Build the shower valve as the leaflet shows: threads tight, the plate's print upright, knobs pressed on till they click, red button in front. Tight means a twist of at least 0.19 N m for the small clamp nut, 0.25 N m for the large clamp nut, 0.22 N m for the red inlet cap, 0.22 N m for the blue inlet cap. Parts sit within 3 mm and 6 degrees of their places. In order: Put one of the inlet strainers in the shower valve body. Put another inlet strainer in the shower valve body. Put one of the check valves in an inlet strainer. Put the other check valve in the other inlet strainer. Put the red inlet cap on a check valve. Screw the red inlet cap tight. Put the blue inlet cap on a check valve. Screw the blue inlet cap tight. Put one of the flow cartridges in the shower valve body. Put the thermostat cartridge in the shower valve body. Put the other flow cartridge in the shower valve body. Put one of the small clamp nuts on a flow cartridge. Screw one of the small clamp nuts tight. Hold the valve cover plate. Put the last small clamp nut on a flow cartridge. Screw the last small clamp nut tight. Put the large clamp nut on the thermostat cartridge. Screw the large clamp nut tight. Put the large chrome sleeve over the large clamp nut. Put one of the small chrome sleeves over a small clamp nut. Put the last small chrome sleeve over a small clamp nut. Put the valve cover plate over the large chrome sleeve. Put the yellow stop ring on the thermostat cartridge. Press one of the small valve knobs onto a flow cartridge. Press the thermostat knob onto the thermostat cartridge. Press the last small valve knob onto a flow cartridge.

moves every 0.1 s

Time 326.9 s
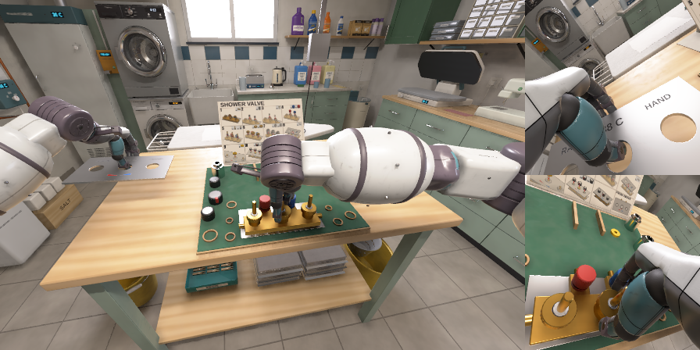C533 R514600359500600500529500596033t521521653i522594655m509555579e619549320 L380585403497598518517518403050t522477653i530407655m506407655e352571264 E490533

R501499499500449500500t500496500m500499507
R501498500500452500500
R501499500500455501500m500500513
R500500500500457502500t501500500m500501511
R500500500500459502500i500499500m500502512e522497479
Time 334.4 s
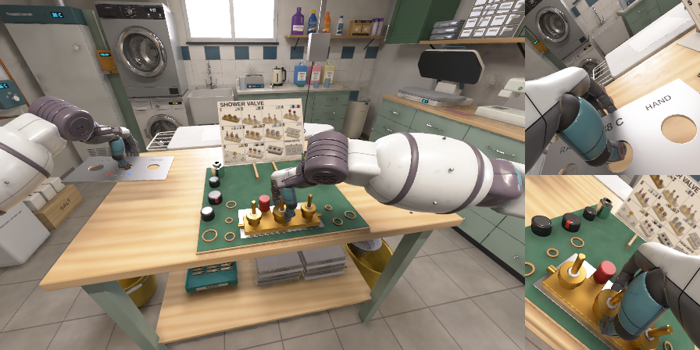C533 R515600359499600499472501596029t521523653i522591655m509554580e637554305 L380585403497598518517518403050t522477653i530407655m506407654e351571264 E490533

R499499499500549499500t502510499m500502499e462503533
R498499499500552499500t502511498i501489498
R498499499500551498500t501507499i501493499e448502537
R498499500500542498500t500502500i500498500m500499500e455490530
R498499500500528498500t501499500i500501500e468479521 Lt502486498
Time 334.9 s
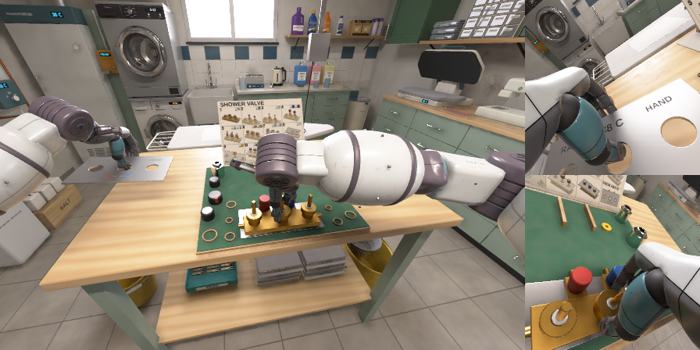C533 R515600359498600500554501584030t519522653i522592655m509555579e616554321 L380585403497598518517518403051t520478653i530408654m506407655e352571264 E490533

R499499499500510498500e487481509
R500499499500491498500t502499500i500501500e505485498
R500499500500469499500i500501500
R500499499500454499500t500496500i500503500
R500498499500450500500i500505500m500499506
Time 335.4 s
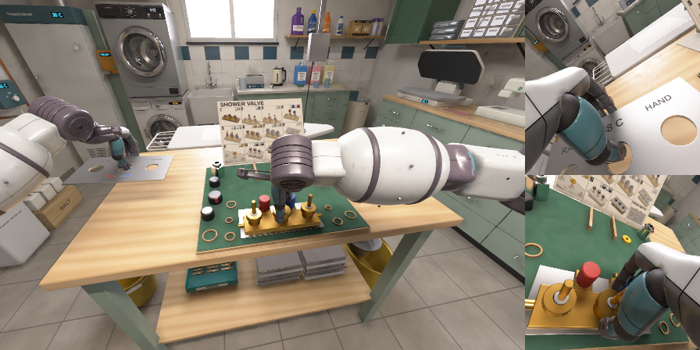C533 R514600359501600500512500599034t521520653i522595655m508554579e623548317 L380584403497598518517518403050t521478654i530408654m506407655e351571264 E490533

R500499500500451501500
R501499500501454501500i500502500m500500513
R501500500500457501500m500501511e530497473
R500500500500459502500m500502511
R500499500500461502500m500502508
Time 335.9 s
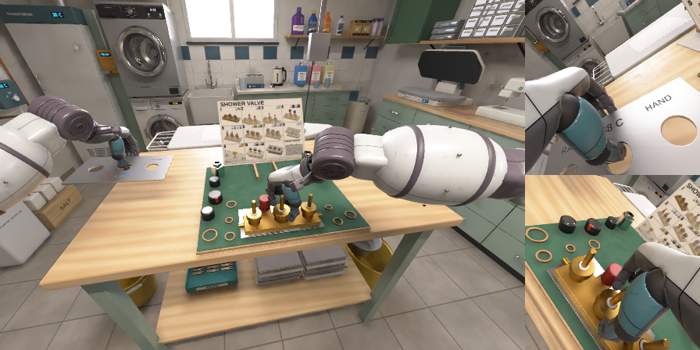C533 R514600359502600501435500576038t521518653i522598655m508554595e640547303 L380584403497598518517518403051t521478654i530408654m506407655e351571264 E490533

R500500500499464501500m500502505
R500500501499465501500m500501503
R500500501499465501500m500501502
R500500500499465501500e493502507 Lt502485498i499508499
R500500500499464501500m500500498e488513511
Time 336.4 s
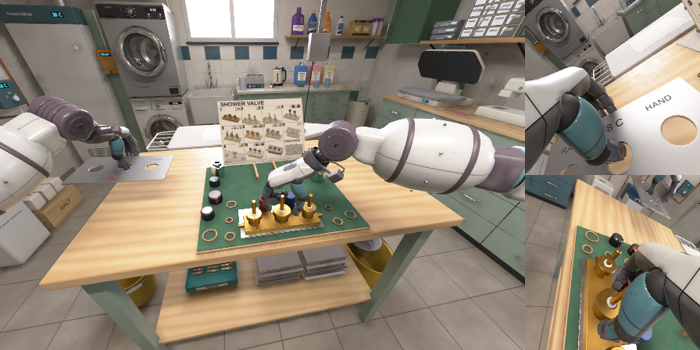C533 R514600359501600501402500519039t521517653i522598655m508556600e640548303 L380584403497598518517518403051t521478654i530408654m506407655e351571264 E490533

R501500500499461500500e478534517
R501502500499457499500t500501500m500498494e471537522
R500502500499459499500t500504500i500496500
R499500500498464499500t500505500i500495500
R499499499498476499500i500495500
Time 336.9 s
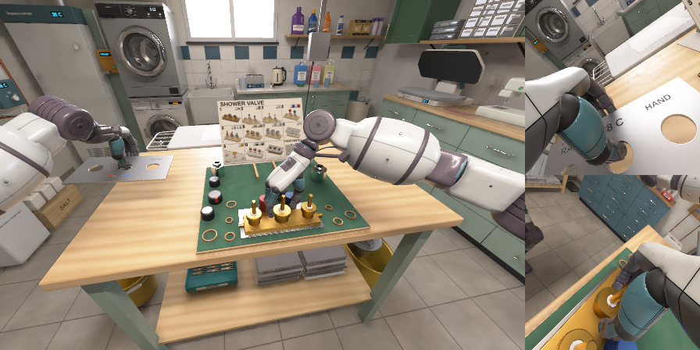C533 R514600359499600501414500450033t521521653i522595655m508554594e627560312 L380584403497598518517518403050t522478654i530408655m506407655e352571264 E490533

R500499499499490499500t500504500i500501500
Rt500504500
Rt500499500i500499500
Rt501505499i501491499m500500498
Rt501514497i502481497m500499496
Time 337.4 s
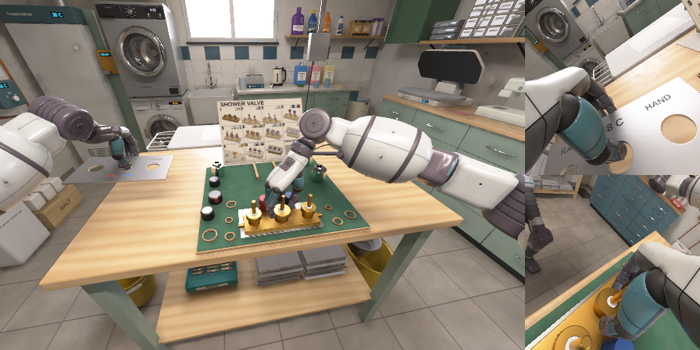C533 R514600359500600500416500446029t521524653i522594655m508554592e625561315 L380584403497598518517518403050t522478654i530408655m506407655e352571264 E490533

R500500499500515500500t502522495i503475495
R501500500500535500500t502521496i503478496m500500496e526494480
R501499500500543501500m500500496
R501499499501544501500t501519496i502480496m500500496
R501499499501542501500t501517497i502481497m500500496e524489479
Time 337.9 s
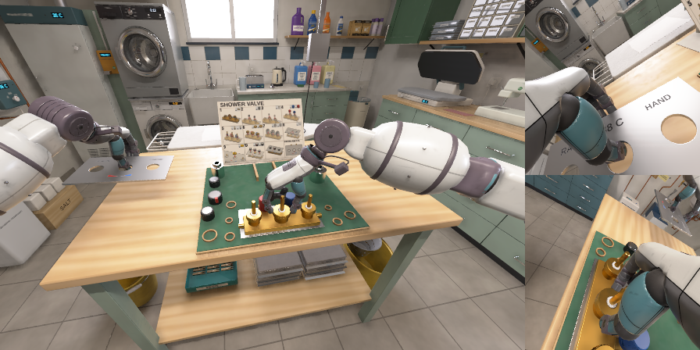C533 R514600359501600499400501509027t521525653i522592654m509553586e635559306 L380585403497598518517518403050t522478654i530408655m506407655e351571264 E490533

R500499499501539501500t501515497i502483497m500500496
R500499499501538501500t501513498i502486498m500500496
R500499499501538501500t501512498i502487498m500500496
R500499500501537501500t501511498i501488498
R499499500501538500500t501510499i501489499m500501498
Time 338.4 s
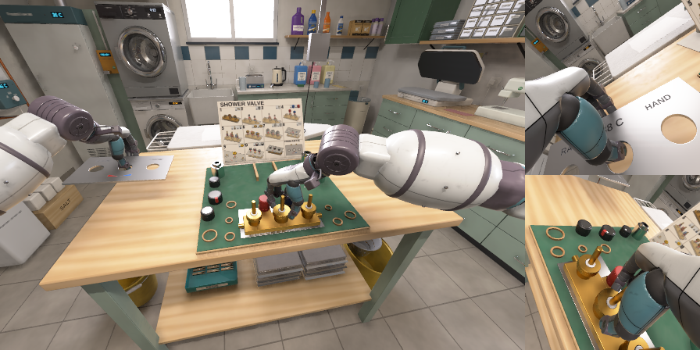C533 R514600359500600499431501572028t521525653i522592655m509554581e641556301 L380584403497598518517518403050t522478654i530408655m506407655e351571264 E490533

R499498499501540499500m500502498
R499499499501542499500i501490499
R499499500501545500500t501509499i501491499
R499499500500548499500t502507499i501493499e462507532
R499499500500549499500t502506499i501495499
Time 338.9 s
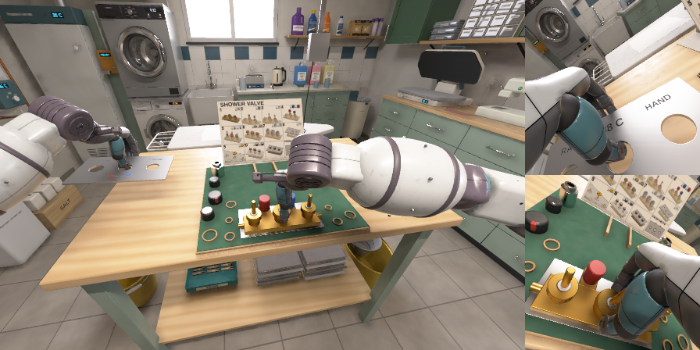C533 R515600359498600499507501600029t521524653i522592655m508556579e629560311 L380584403497598518517518403050t522478654i530408655m506407655e351571264 E490533

R499500500500548498500t501504499i500496499e450500535
R498500500500541498500t500502500i500499500e458486530
R498499500500531497500t500501500i500501500e467474524
Rt501500500e481477514
R499500500500498498500t501500500i500501500
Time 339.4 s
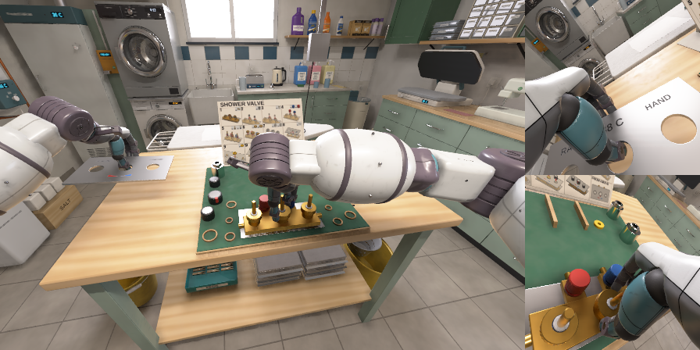C533 R515600359499600501557500582032t520522653i522593655m508556579e613554323 L380585403497598518517518403050t522478654i530408655m506407655e352571264 E490533

R499500500500477499500t501500500
R500500500500458499500t500498500i499503500e538490476
R500499499500450499500t500495500i499506500m500500503
R500499500500449499500i500505500m500496507
R499500500500451500500t501497500i500502500m500500509e538496468
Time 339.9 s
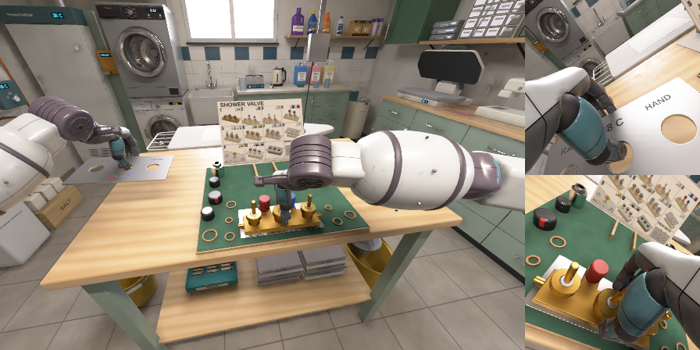C533 R514601359502600500481500598038t520518653i521599655m508553583e631551312 L380585403497598518517518403050t522478654i530408655m506407655e351571264 E490533

R500500500500454501500t501500500m501500509
R500499500500458502500m501500508
R499499500500461502500m500502510
R499500500500463501500m499502510e508495492
R500501500499464500500m499503508
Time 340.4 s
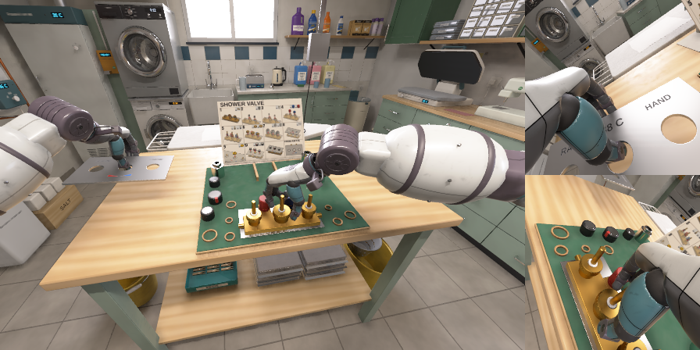C533 R514600359501600501418500558038t521518653i521598655m508555597e641548301 L380584403497598518517518403050t522478654i530408655m506407655e351571264 E490533

R500500501499465500500
R500500501500465501500m500501504
R501501500500463500500m500499501e488513511
R501501500499462499500e481525516
R500502500499464499500m500498499
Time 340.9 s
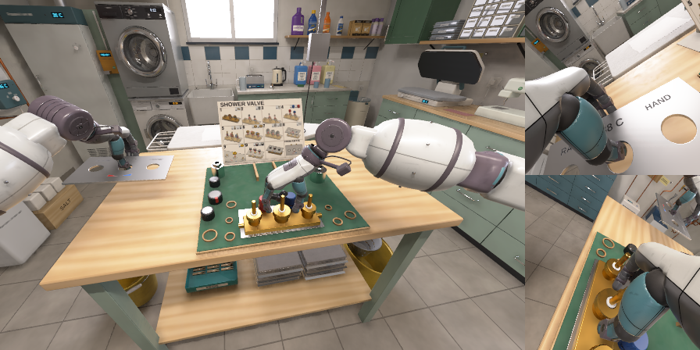C533 R514600359500600501400500492038t521518653i521598655m508555601e637554306 L380584403497598518517518403050t522478654i530408655m506407655e351571264 E490533

R500504500499471500500m500498498
R500503500499476499500t500502500i500497500m500500494
R501502499499474498500t500506500i500494500m500500493 Lt500485497m500503499
R500500499500475499500t500509500i501491500
R500501500500486499500t500510500i501494500
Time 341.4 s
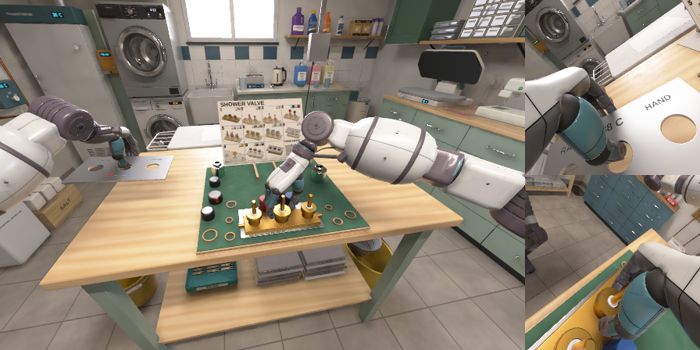C533 R514601359499600501415499448030t522523653i522593655m508554593e627559313 L380585403497598518517518403050t521477653i530407655m506406654e352571264 E490533

R501500500499498498500t500502499i500496499
R501500499500505499500t500509498i501488498m500500497
R501500499500510500500t501518496i503478495m500499496
R501499499500516500500t502521496i503477495e514494490
R501499500500521500500t503523496i504475495m500500496
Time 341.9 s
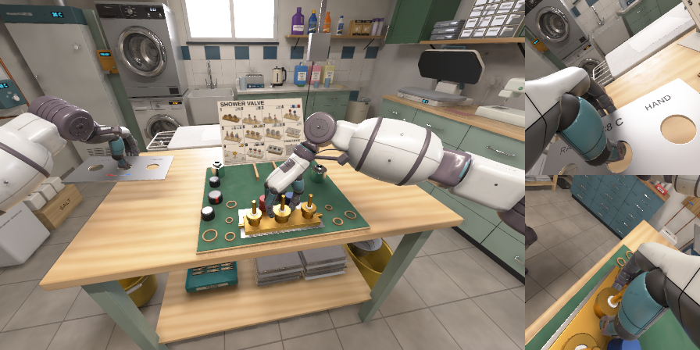C533 R514601359500600500407500463027t521524653i522591654m508553590e629558312 L380585403497598518517518403050t521477653i530407655m506406654e352571264 E490533

R501499499500523500500t503523495i503476495m500500496
R502499499500523501500m500500496
R501499499501523501500m500500496
R501499499501523501500
R501499499501522501500m501500496e513494488
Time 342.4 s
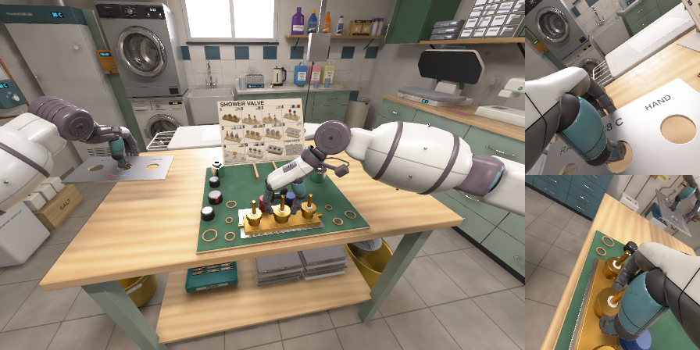C533 R514601359500600500400500505027t521525653i522591655m508554584e636557305 L380585403497598518517518403050t521477653i530407655m506406654e351571264 E490533

R501499499500522501500
R501499499500523501500m500500496
R500498499501523500500
R500498499501522500500e507493494
R500498499501522501500m500502498
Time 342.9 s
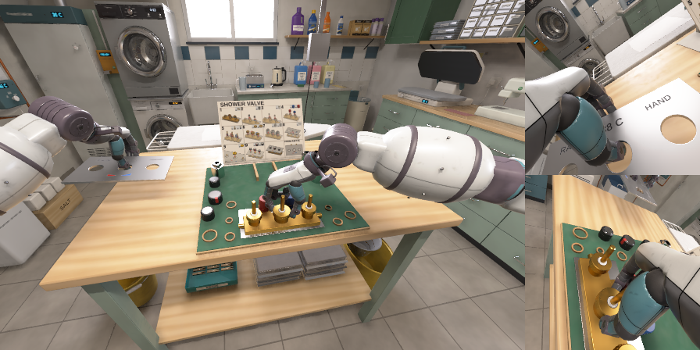C533 R514601359500600499411501545028t521524653i522591655m508554580e641554301 L380585403497598518517518403050t521477653i530407655m506406654e351571264 E490533

R500498499501523501500
R500498499501523500500
R500498499501523500500
R499498499501523500500
R499498499501522500500e494500506
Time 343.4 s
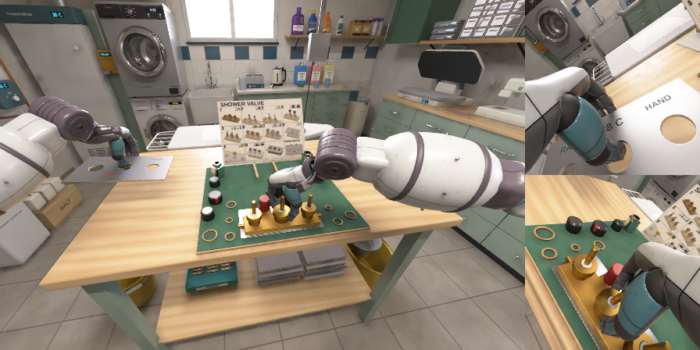C533 R514602359500600499437500578029t521524653i522591655m509556579e641554301 L380585403497598518517518403050t521477653i530407655m506406654e351571264 E490533

R499498499501522500500
R499498499501523500500
R499498499501523499500e487500513
R499498499501523499500t505524495
R499498499501521499500
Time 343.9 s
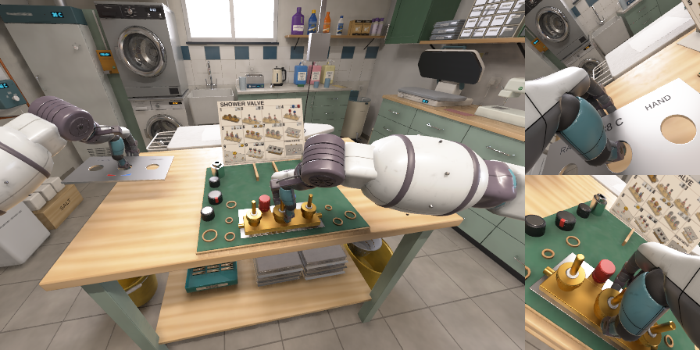C533 R515601359499600499474500596029t518524653i523591655m508556579e636555306 L380585403497598518517518403050t521477653i530407655m506406654e351571264 E490533

R499498499501516499500t507524496
R500499499500497500500
Rt510524496
hold
hold
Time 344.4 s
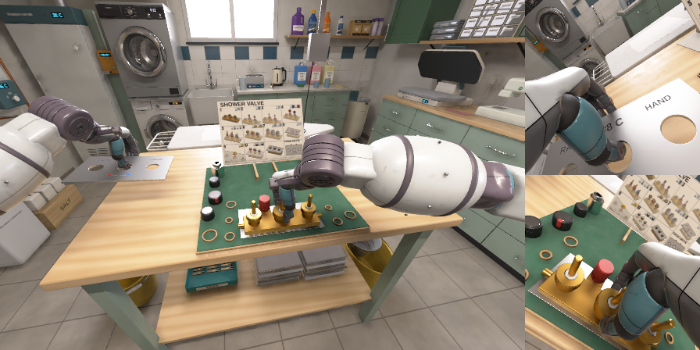C533 R515601359498600499473501596029t520524653i522591655m509556578e635555307 L380585403497598518517518403050t521477653i530407655m506406654e351571264 E490533

hold
hold
R500500499500500500500
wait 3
Rt507521496i502481496
Rt503509499i501492499
Rt500499500i500501500
hold
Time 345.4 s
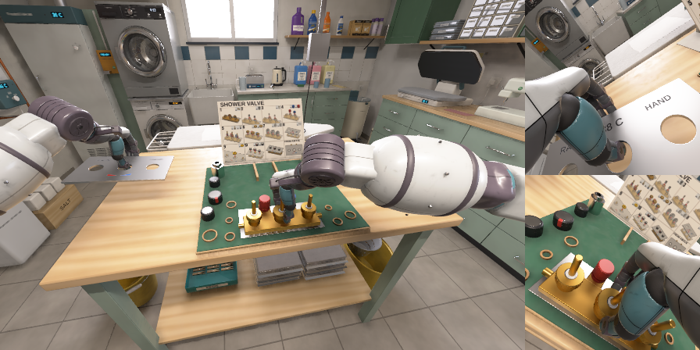C533 R515601359498600499472501596031t520523653i523593655m509556578e636555306 L380585403497598518517518403050t521477653i530407655m506406654e351571264 E490533

Rt500499500
Ri499500500
Rt501498500i500501500
Rt501494500i499505500m500500503 Lt502487498i500510498
Ri499506500m500499507
Rt501497500m500498512
R500499500t501500500i500501500m500499509
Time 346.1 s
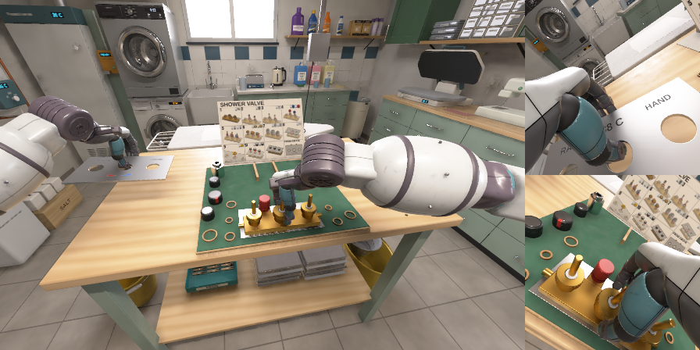C533 R515601359498600499473501596039t521517653i521599655m508555585e636555306 L380585403497598518517518403050t522477653i530407654m506407654e351571264 E490533

R500498500m500499511
R499496500501501499500m500501509
Rm500501509
hold
Rm500501503
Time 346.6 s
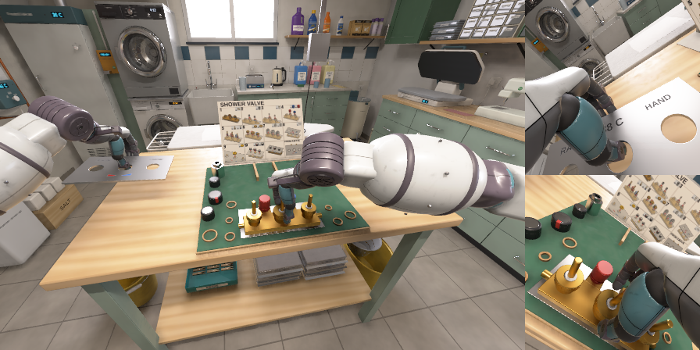C533 R515600359499600500474500597039t521517653i522598655m508555599e635555307 L380585403497598518517518403050t522477653i530407654m506407654e351571264 E490533

Rm500500503
R500499500m500500502
R500491500
R501482501t500499500i500501500m500499498
R505472507500499500500t500495500i500505500m500499497
R511467514500498500500t500492500i500508500m500499496
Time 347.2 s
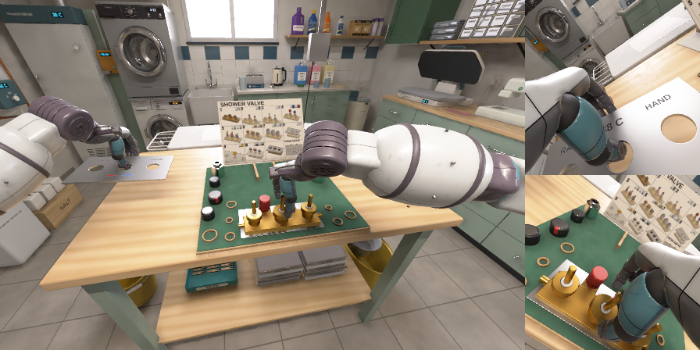C533 R515593361499600500473500596040t521516653i522600655m508554599e635552307 L380585403497598518517518403050t522477653i530407654m506407654e352571264 E490533

R519469525500497500500t500490500i500510500m500500494e509484493
R525476534500497500500t500493500
R528484539500497500500
R531491542500497500500
R531495542501497500500m500500499
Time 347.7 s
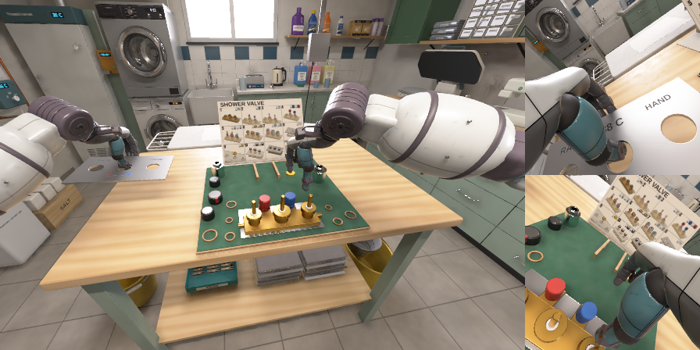C533 R529581379499600499468501595054t521507653i522609655m508554594e640548303 L380585403497598518517518403050t522477653i530407654m506407654e351571264 E490533

R531499542501497500500e506498494 Lt500486498m500503500
R531502542501497499500
R531504542501497499500
R530508541501497500500
R531510541501497500500
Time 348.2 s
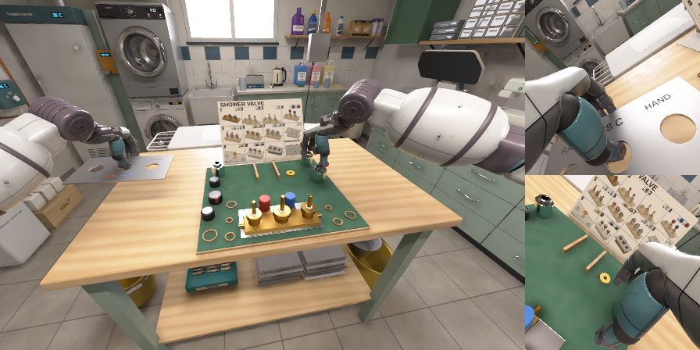C533 R545583402500600499462501592055t521506653i522609655m509554593e640548302 L380585403497598518517518403050t521477653i530407654m506406655e352571264 E490533

R529512539501497500500
R526514536501498500500e495503505
R520514527501498500500
R513513517
R506508507
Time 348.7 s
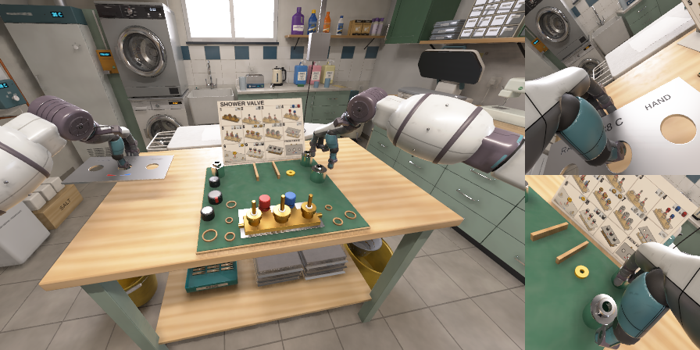C533 R558590418499600499457501590055t521506653i522609655m509554593e638550305 L380584403497598518517518403050t521477653i530407654m506406655e352571264 E490533

R502503502
hold
hold
hold
hold
